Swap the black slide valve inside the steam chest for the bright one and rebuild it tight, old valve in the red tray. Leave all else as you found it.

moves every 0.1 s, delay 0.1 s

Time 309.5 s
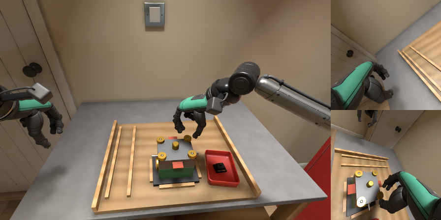C535 R520586341500600500420500560031t515523624i524570625m506570625r491540566l479539559e606560280 L429577327500600500510500400035t515478625i524428626m507428626r490459566l479461559e377551239

R500514499
R500510499
R500505500
hold
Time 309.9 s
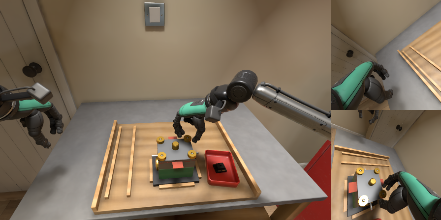C535 R520591341500600500420500560031t515523624i524570625m506570625r491540566l479539559e606561279 L429577327500600500510500400035t515478625i524428626m507428626r490459566l479461559e377551239

hold
Rt500502500i500498500m500497500
Rt500505500i500495500m500495500
Rm500495500
Rt500504500i500495500m500495500
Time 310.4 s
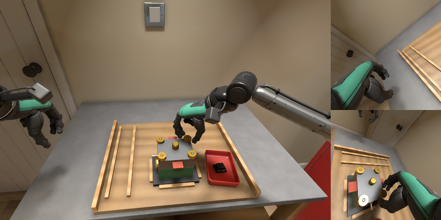C535 R520592341500600500420500560025t515526624i524567625m506566625r491540566l479539559e606561279 L429577327500600500510500400035t515478625i524428626m507428626r490459566l479461559e377551239

Rt500504500i500495500m500495500
Rt500504500i500495500m500495500
Rt500499500i500495500m500495500
Rt500501500i500499500m500499500
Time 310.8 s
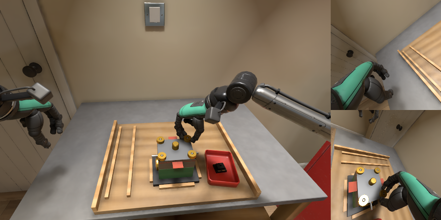C535 R520591341500600500420500560018t515528625i524561626m506560626r491540566l479539559e606561279 L429577327500600500510500400035t515478625i524428626m507428626r490459566l479461559e377551239

Rt502514496i499493498m500494497r499500498l500500499
Rt503528490i498488495m499489494r500500497l501500497
R500500499500502500500t504536484i497483493m499485492r500500497
R500500499500512500500t504534485r500500497l501501497
R500499500500523500500t505533485i496482493m500485492r500500497
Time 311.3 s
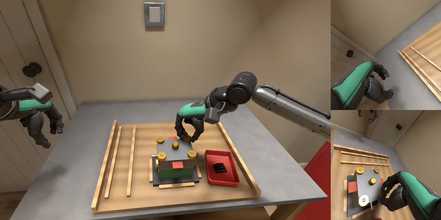C535 R520592341500600500424500565013t513531624i524560625m506559625r490540563l479539556e606561279 L429577327500600500510500400035t515478625i524428626m507428626r490459566l479461559e377551239

R499500500500533499500r500500497l500500498e498497503
R499500500500538499500t508533486m499484492r500500497l500500498
R500499500500536500500
R500499500500531500500t512533485i498485493m496483491r500501497l500501498
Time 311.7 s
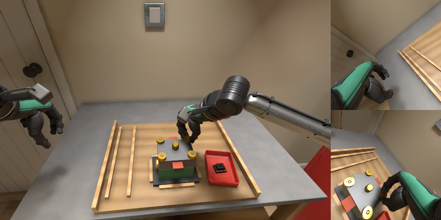C535 R520592341500600500463500593013t509531623i523559625m509560625r490540560l479540554e604561281 L429577327500600500510500400035t515478625i524428626m507428626r490459566l479461559e377551239

R500499500500525500500
R500499500500520500500
R499499500500512500500t513533485i496484494m502488495r499501499l500501499
hold
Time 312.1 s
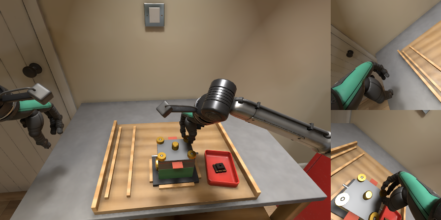C535 R520592341500600500491500600010t510533623i525560625m503556623r490541557l479541552e600563284 L429577327500600500510500400035t515478625i524428626m507428626r490459566l479461559e376551239

Rt514532486i496482493m502490496r500501499l500501499
hold
R499500500500500500500i496480491m500490494r500501499
hold
